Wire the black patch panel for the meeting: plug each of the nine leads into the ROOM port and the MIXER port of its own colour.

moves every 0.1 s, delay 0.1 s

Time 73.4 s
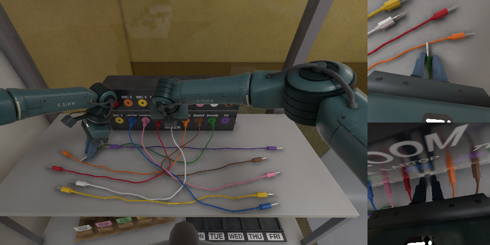C542 R489613368500588548600500500012e553543308 L420624341463588470437500577018e405548298 E500541

L508500506
L508500506500500500500
L508500506500500500479
hold
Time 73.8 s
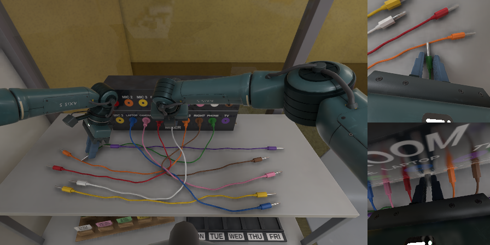C542 R490613368500588548600500500012e554543308 L421624342463588470437500577018e406548298 E500541

hold
L504500505
L504499505
L504493505
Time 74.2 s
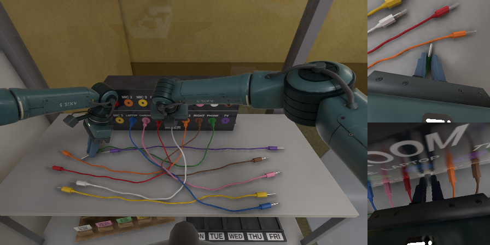C542 R489613368500588548600500500012e554543308 L421624342463588471437499578012e405548298 E500541

L504488505
L504488506
L504491506
hold
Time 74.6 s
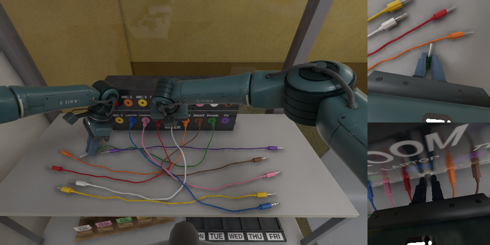C542 R489613368500588548600500500012e554543308 L421622341462587470438500578012e406547298 E500541

hold
L502502499
L501507493501498499510
L499507492500499500506
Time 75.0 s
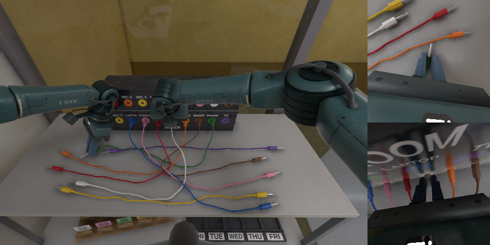C542 R489613368500588548600500500012e553543308 L422623340462588470437500578016e405548298 E500541

L499504496
L500501499
L501500500
L504500504
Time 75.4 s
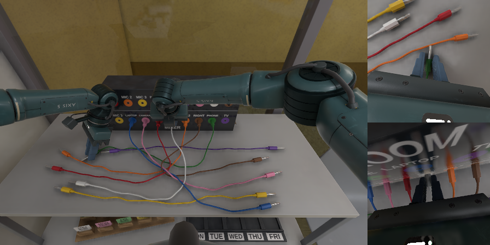C542 R489613368500588548600500500012e553543308 L421624339462588470437500578018e404548297 E500541

L508500507
L507501505
hold
hold
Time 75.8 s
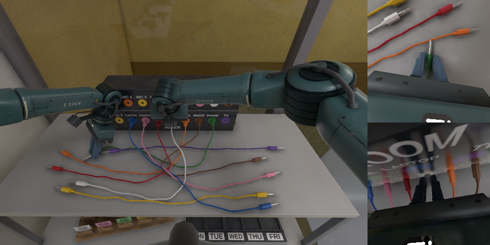C542 R489613368500588548600500500012e553543308 L424624341462588470437500578018e407549299 E500541

L500500500500500499481
hold
L499500500500500500500
hold
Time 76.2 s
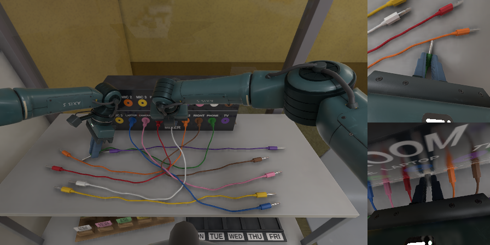C542 R489613368500588548600500500012e553543308 L424624341463588470437500578012e407549299 E500541

L500499500
L500493500
L500488500
L500491500
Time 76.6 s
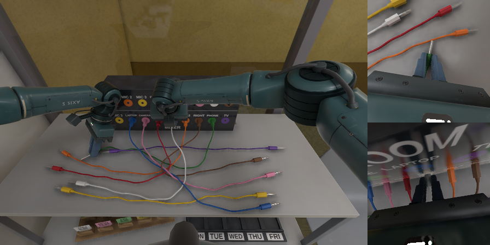C542 R489613368500588548600500500012e553543308 L424622341463588470437500578012e406548299 E500541

hold
hold
R500500500500500500510
hold
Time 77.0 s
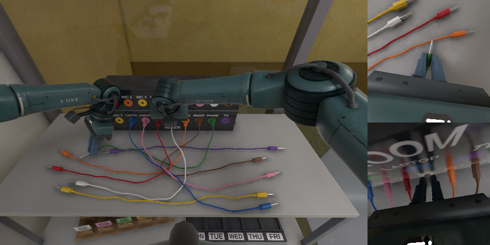C542 R489613368500588548600500500013e553543308 L424620341463588470437500578012e406547298 E500541

hold
hold
R500499500 L500499500
R500496498 L501495500500503500500
R500493496 L502490501500507500500
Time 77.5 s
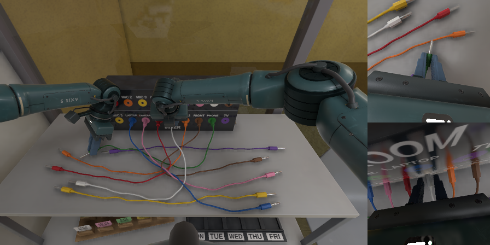C542 R489613368500588548600500500022e553543308 L424620341463588470437500578012e406547298 E500541

R503488492500502500500 L504484502500512500500
R506485489500504500500 L505479502500516500500
R512484485500507500500 L506475503500519500500
R517486483500510500500 L506474503500519500500
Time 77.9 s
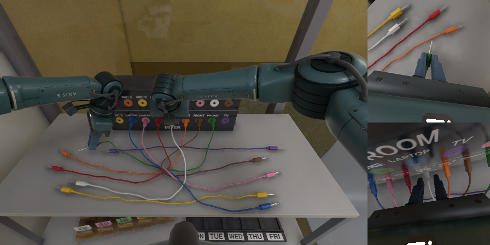C542 R491607364502588548600500496022e556539308 L426613342458588478454500589012e405543298 E500541

R523490482500513500500 L506475503500519500500
R526492483500515500500 L507475503499519500500
R529495487500515500500 L508476504500519500500
R531497492500515500500 L510478504500519500500e500482497
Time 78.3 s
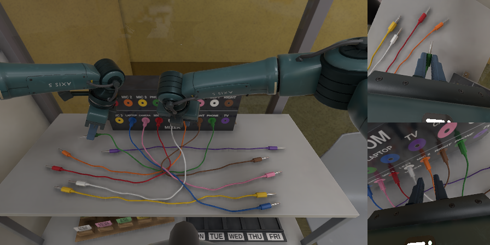C542 R501603357511588547597500476022e563534307 L429602343453588491481500598012e404536297 E500541

R532500495500515500500 L515483504500519500500e503485499
R533501497500515500500 L520487504500519500500
R533501498499515500500 L523490505500519500500
R533501497499515500500 L524492505500519500500
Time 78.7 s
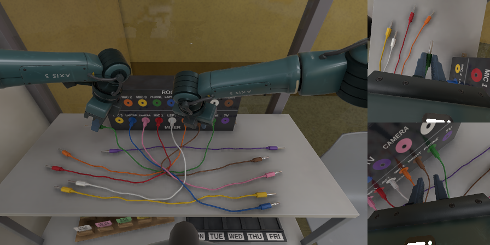C542 R515603355521588543590501456022e571533306 L435595345452588505509500600012e405531296 E500541

R534501497500515500500 L526492505500519500500
R534501497500515500500 L526493505500519500500
R533501497500515499500 L526493505500519500500
R533502497500515499500 L526493505500519500500
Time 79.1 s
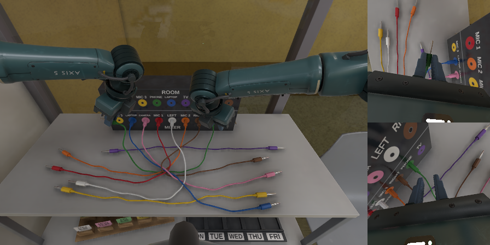C542 R529603353530588537578500437022e578533304 L446591347455588518537500593012e409528298 E500541

R533503497500515500500 L526492505500519500500
R533504497500515500500 L526492505500519500500
R532505497500515500500 L526493505500519499500
R532506497500515500500 L526494504500519499500
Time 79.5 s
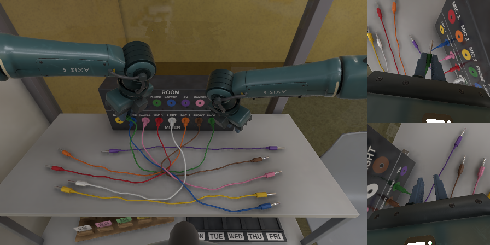C542 R543605352538588530562500421022e585533302 L458588349462588530562500579012e413526299 E500541

R532507496500515500500 L526496504500520500500
R532507496500515500500 L525498504500520500500
R531506497500515500500 L524501504500519500500
R531507497500515500500 L522503504500519500500
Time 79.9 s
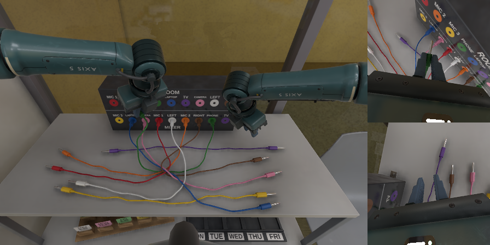C542 R559608351544588519540500408022e594536299 L470587351474588540584500555012e416526301 E500541

R530509496500515500500 L519504506500519500500
R527511496500515500500 L514505508500519500500
R523513497500515500500 L508506510500519499500
R520515498500515500500 L504507511500519499500
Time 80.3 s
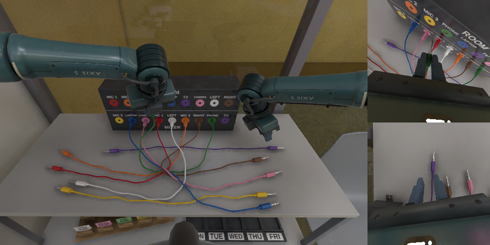C542 R570612349547588509518500402022e598539297 L476589355486588546596500529012e416527301 E500541

R516516498500514500500 L502507511500519500500
R514515498500513500500 L502507510500518500500
R511511498500510500500 L501506508500514500500
R507507499500506500500 L501504506500509500500
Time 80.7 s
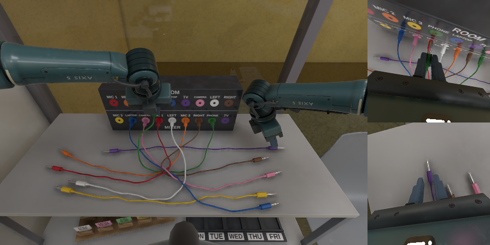C542 R577618348548588500499500400022e598542297 L477592359498588548600500504012e412530300 E500541

R503503499500503500500 L501502503500505500500
hold
hold
hold
hold
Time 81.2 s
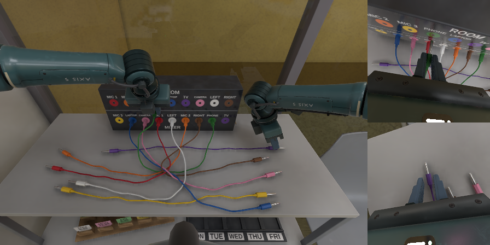C542 R577619348548588498497500400022e599543297 L477592360500588548600500500012e411531300 E500541

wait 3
R500501500 L500500501
R500503501 L500499503
R500505501 L500499504
R500506501 L501500504
R500506500 L501500504
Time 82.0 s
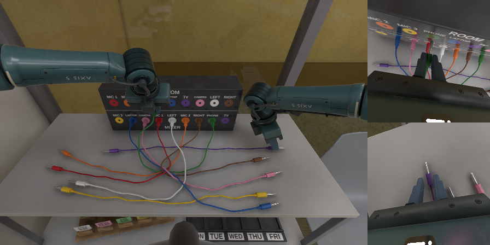C542 R577621348548588498497500400022e598544297 L477592361500588548600500500012e412531300 E500541

R500506500 L500500505
R500506500 L500500505
R500506500e498500502 L500500504
R500506500 L500500504
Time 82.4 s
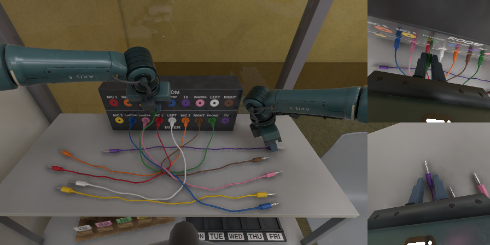C542 R578624348548588498497500400022e597545297 L477592363500588548600500500012e413531300 E500541

R500505500 L500500504
R500505500 L500501503
hold
hold
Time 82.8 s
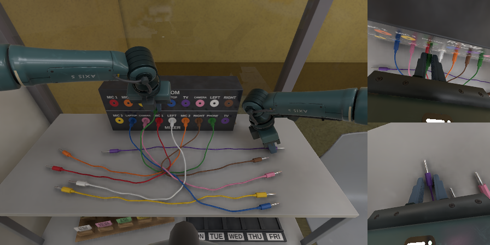C542 R577625348548588498497500400022e597545298 L477592364500588548600500500012e413532301 E500541

hold
R500502500500500500477 L500500505
R500501500 L500500511
L501500514
L500500517
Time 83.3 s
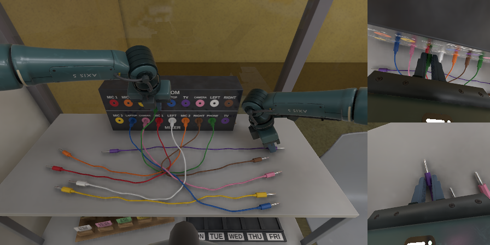C542 R577625348548588499497500400013e597545298 L477592366500588547600500500012e414532301 E500541

L500500518
L500501522
L500501520
R500500502 L500501513
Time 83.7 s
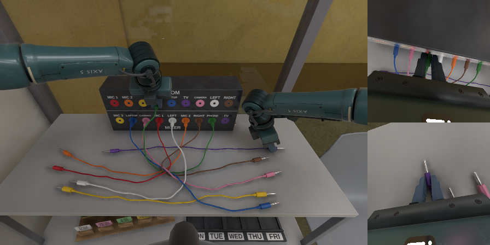C541 R577625349548588499497500400012e597546298 L477592371500589545600500500012e417533303 E500541

R500494502 L500501507
R501490502 L500501501
R501492501 L500501500
R500497500
